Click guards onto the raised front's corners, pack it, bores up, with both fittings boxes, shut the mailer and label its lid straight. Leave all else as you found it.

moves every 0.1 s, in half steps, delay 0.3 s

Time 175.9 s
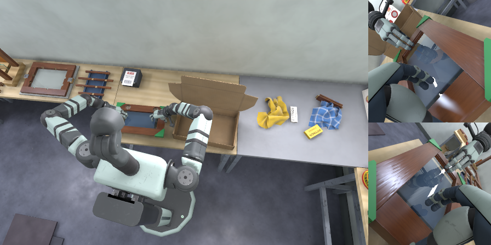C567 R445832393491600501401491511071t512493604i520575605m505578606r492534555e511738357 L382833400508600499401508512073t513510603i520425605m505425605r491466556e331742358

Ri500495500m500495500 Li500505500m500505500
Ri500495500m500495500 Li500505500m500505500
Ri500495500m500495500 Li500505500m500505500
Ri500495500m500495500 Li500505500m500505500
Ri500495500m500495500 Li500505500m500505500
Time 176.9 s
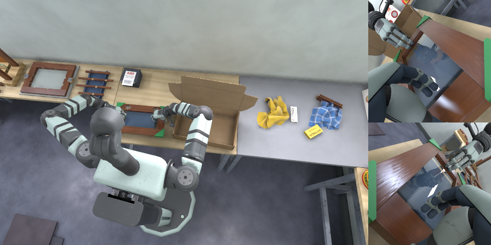C567 R445832393491600501401491511055t513494604i520560605m505562606r492534555e511738357 L382833400508600499401508512057t513510603i520441605m505440605r491466556e331742358

Ri500494500m500494500 Li500505500m500505500
R502502496i500494500m500494500 L500502498i500505500m500505500
R502502496i500494500m500494500 Li500505500m500505500
R502502498i500498499m500494499 L502500496i500506500m500505500
R502502498t500508501i499495498m500497498 Li500506500m500505500
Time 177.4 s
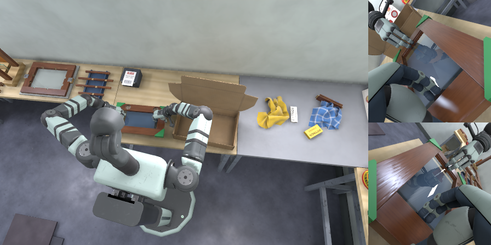C567 R444832393491600501401491511046t513493604i520551606m505552606r492534555e511738357 L382833400508600499401508512050t513510603i520448605m505448605r491466556e331743358

Rt501523502i498490496m500492495r500500498 Li500506500m500505500
Rt501537500i497484493m499487492 Lt500488503i499504498m500503498r500500499
Rt502540498i496482491m499484491r500500497 Lt500473504i497510495m499508495r500500498
Ri494482492 Lt501460502i496515492m499513491r500500497
Rr500500498 Lt502458500i496516490m499515490
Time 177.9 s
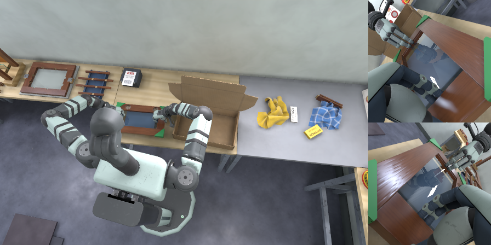C567 R444833393491600501401491511040t513495604i521548606m505548605r491534554e511738357 L382833400508600500401508512043t513511603i520455606m505455606r491466556e331743358

Rr500500498 Lt502458498i496519489m499516490r500500498
Ri495482491r500500498 Lt502459498i495519490r500500498
R502496496 L502496498m499517490r500500498
R502490496m499485492r500501498 L502490498
R500482494 L502480494r500500498
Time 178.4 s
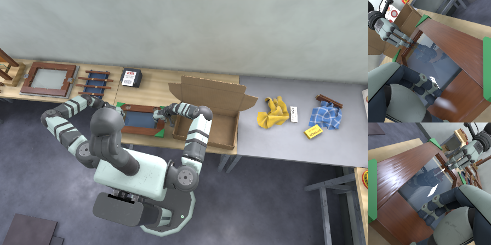C567 R445833393491600501401491511039t513496605i521547606m505548605r492534551e511738357 L382833400508600500401508512039t512506604i521455606m505454605r491466553e331743358

R500474492 L502472490
R499468482r500501498 L501470482t502461498r500499498
R497466470 L499468472
R495462464 L497462464
R494462460500498500500 L496462460r500499499
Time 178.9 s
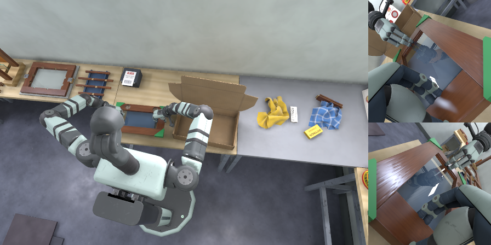C567 R445830393491600501401491511039t513496605i521548606m508548605r491535549e512736357 L382831399508600499401508512039t513506604i521454606m505454605r491466550e330742357

R501462462 L503462464
R509458468 L509460470
R519454477 L521456477
R532452487 L534452487
R550458490e541476476 L552458492500502500500
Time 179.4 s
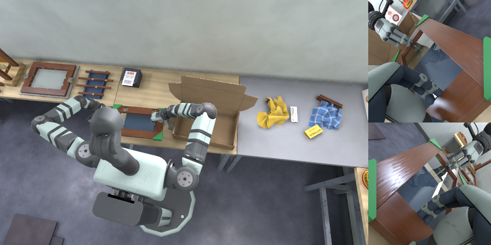C567 R444821383491600501401491511039t514496605i521548606m508548605r491535547e517725354 L381822390508600500401508512039t513506604i521455606m505454605r491465548e323738346

R568474489500502502500e553484470 L572472491
R584486487 L588484493500502500500
R591494484500502500500 L594492492500504500500
R593496484500502500500 L596496492i495518491m499515491r500499499
R593496484500502500500 L598498490500502500500e546506562
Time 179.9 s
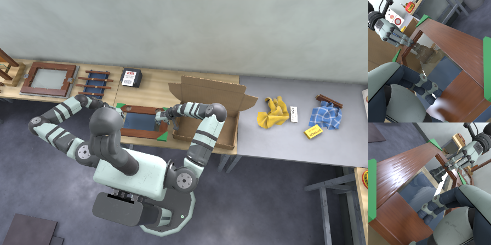C567 R455812381491600501401491512039t514496605i521547606m508548605r491536547e526718349 L392813388509600500401509512039t513507604i520455606m505455605r491465548e324737348

R593496484500502500500 L598496490500504500500e554508562
R593498484500502500500t502539498i495483492r500501500 L596494490e558506562
R593498484500502500500 L596494492500502500500e564510560
R591498484500502500500 L596496492500504500500e572510559
R593498484500502500500 L598496492
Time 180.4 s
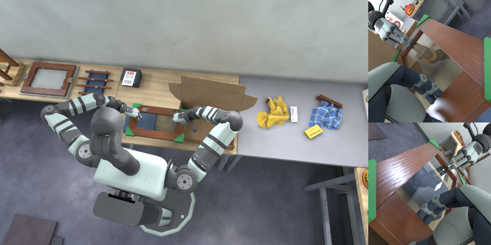C567 R482812377491600501402491515039t514496605i521547605m508547605r491536547e542715335 L420813386508600499402509516039t513507604i520455606m506455605r491464547e338738366

R593498484500502500500t500539498i492485493 L596496492502502500500
R593498484 L596494492502502500500
R593496484500502498500 L596494494500504500500
R591496484 L594496494e591512532
R591498484500502500500 L594496492502502498500t501461499
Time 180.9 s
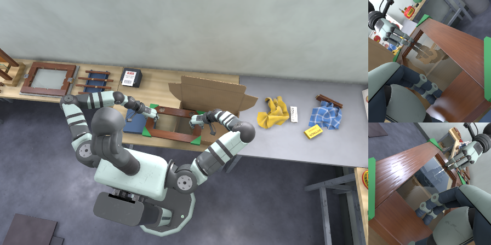C567 R505812374491600502402491518039t515495604i525546605m508547605r491536547e550714326 L443813385508600498402508518039t513507604i520455606m506455605r491464547e353739378

R590498490 L592496496502502498500
R590500498500500498500 L592496506500502500500
R590504508 L591500514
R589506521t501539499m496487493 L589502525e594512498
R573508523 L571506527
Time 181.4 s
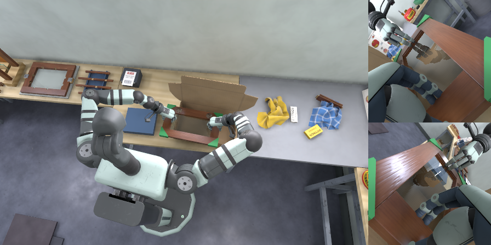C567 R531812372490600502403490521039t515495604i524546605m508547605r491536547e555716318 L469813384508600498403508521039t513507604i520455606m506455605r491464547e377741385

R543512518 L541510520
R516510511 L515508513
L500502504502500498500
hold
hold
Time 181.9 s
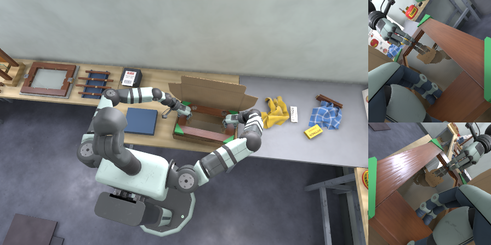C567 R551815377490599502403490521039t516495605i524547605m508547605r491536547e556726321 L490816390508600498403508522039t512507604i520455606m506455605r491464547e398744386

R500496498 Lt503462499i496517491
Ri492484492m496487493
hold
hold
R494494496
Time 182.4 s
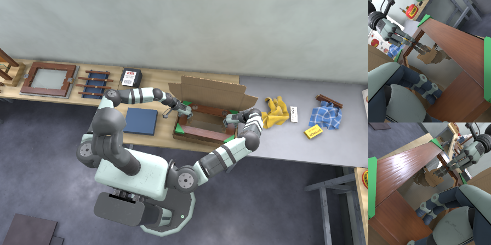C567 R552816378491600502403490521039t516495605i524547605m508547605r491536547e556727322 L490817391508600499403508522039t512506604i520455606m506455605r491464547e399744385

R492494496 L494494498
R492494496 L492492498
R494494498
hold
hold
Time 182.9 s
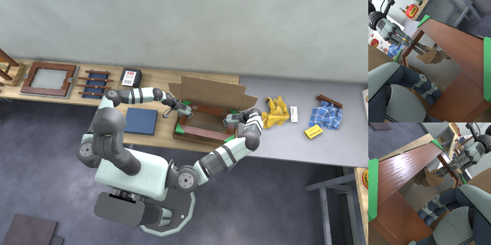C567 R551816378491600502403490520039t514496605i521548606m506547605r491536547e555727322 L490817391508600499403508522039t512506604i519455606m506455605r491464547e399744385

hold
R498496500500500496500 L498502498500498498500
R498498502500500494500t501537499m499487493 L498508500500498496500
R496504502 L496512500
R496512500 L496514498
R498516498 L498516498
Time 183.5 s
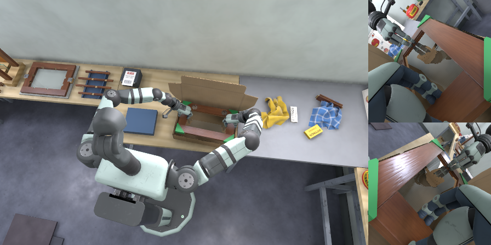C567 R552816378492600502402492520039t514496605i521548606m506548605r491536547e555727322 L490817391509600499403509521039t512506604i519455606m506455605r491464547e398744385

R498516496 L498518498
R498520496 L498520498
R496522498 L496522498t503463500i497516493m498515492
R496526496 L496526498
R498526496 L498528498
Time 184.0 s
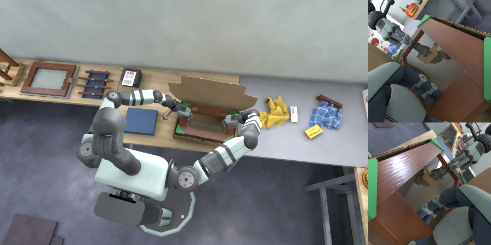C567 R552821378492600502402492520039t514496605i521548606m508547605r491536547e555730324 L490823391510600498403510521039t512506604i519455606m506455605r491464547e399748385

R498528496 L498528496
R496528498 L498528498
R496528498 L496530498
R496526498t501537499i496484493m496486493 L498528498
R498524496 L498524496
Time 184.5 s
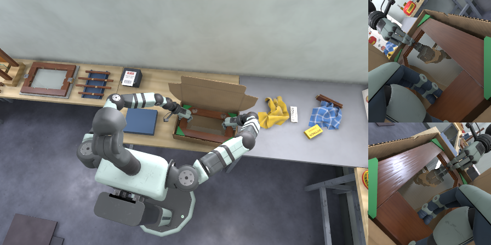C567 R551831378492600502402492520039t514496605i521547606m508547605r491536547e554739326 L490832391510600498403510521039t513506604i520454606m506454606r491464547e401753383

R498518496 L498518498
R496512498 L496514498e508520492
R496508498 L496510498e508516494
R496508496 L496510498
R498506498 L498508498
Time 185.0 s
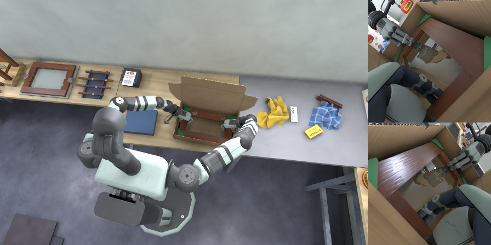C567 R551838379492600502402492520039t514496605i521548606m508548606r491536547e552746327 L490840391510599498403510521039t513506604i520454606m506454606r491464547e403758382

R498502498
hold
R496496498500498496500
hold
R498494498500500498500
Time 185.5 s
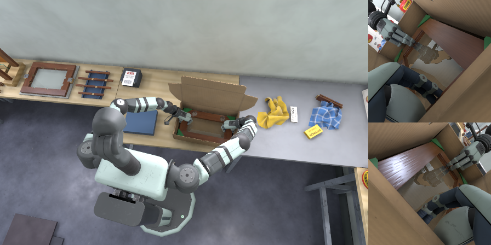C567 R551840378492600502402492520039t514496605i521548606m508548606r491536547e551749327 L490842391510599498403510521039t513506604i520454606m506454606r491464547e404760381

L498496498
Lt502465500m498516491
hold
Rt501536499i496485494m496485492
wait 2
Rt501535499m498486493
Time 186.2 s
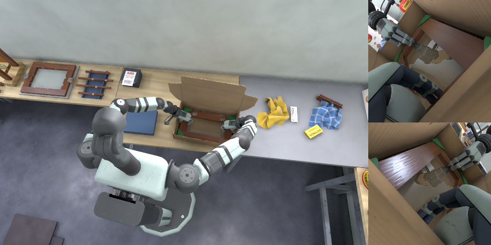C567 R551840379493600502402492520039t515496605i521548606m508548606r491536547e551749327 L490842391510600498403510521039t513506604i520454606m505454606r491464547e404759381

hold
Rt501533500i495486494m501488494 Lt502467501i496515493m499515492
R496498498t500516502i498493498m504493497 L498498498t501484502i498508497m499508496
Rt501500500i501500500m502499500 Lt501500500i501500500m501500500
Rt500499500i501500500m500501500 Lt501500500i500499500m501499500
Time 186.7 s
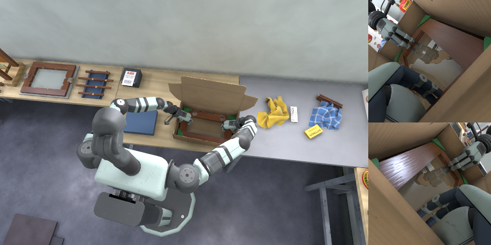C567 R551840378493600502402492520039t514496605i522548606m500548606r491536547e551749327 L490842391510600498403510521039t513506604i520454606m505454606r491464547e404759381

Ri500501500 Lt500500501i500499500
Rt499500500i500501500m500501500 Lt500500501i499499500m500499500
R498496496500500500500t500499500i500502500m500502500 Lt500500501i500498500m500498500
Rt500496499i500506500m499506500r500500501 Lt500502499i500495499m500494499r500500501
Rt499495498i499512498m500513499r500499504 Li500489499m500489499r500501504
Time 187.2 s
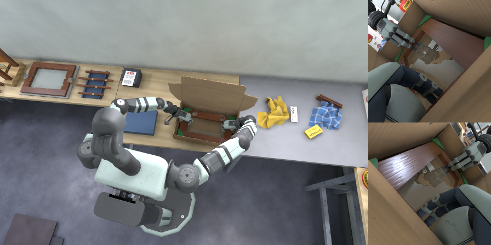C567 R551840379493600502402493520042t514494605i522549606m503549606r491536547e551749327 L490842391510599498403510521044t513509604i521453606m506452606r491464547e404759381

Rt499494498i499516499m501518499r500497505 Li499486499m500484499r500503505
Rt499493498i499519500m502520500r500498506 Li499480500m500481500r500502506
Rt499492497i499520500m502520500 Li500479500m500479500
Rt499492497i499515500m501517500r500500503 Li500480500m500481500r500500503
Rt499492497i499511500 L496498498t500502499i500489500m500486499
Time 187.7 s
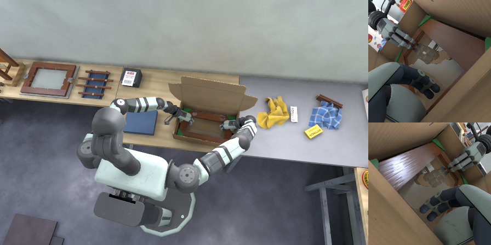C567 R551840378492600502402492520058t513493604i521564605m504565605r492534551e551749327 L490842391510599498403510521058t513510603i520440605m506438605r491466551e404759381

Rt500491497i500506500 Li500493499
Rt500490497r500500501 Li500497500m500497500r500500501
Rt499490496 Lt501502499
Lt501501500i500499500
hold
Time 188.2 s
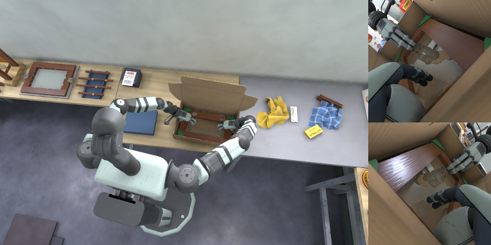C567 R551840378492600502402492520080t513492604i520585606m505585606r492534555e551749327 L490842391510599498403510521081t513509603i520417605m506415605r491466555e404759381

hold
Rt499493498 Lt501501500
Lt501500500
R502496498t500494498
Rt500494497 Lt500500499
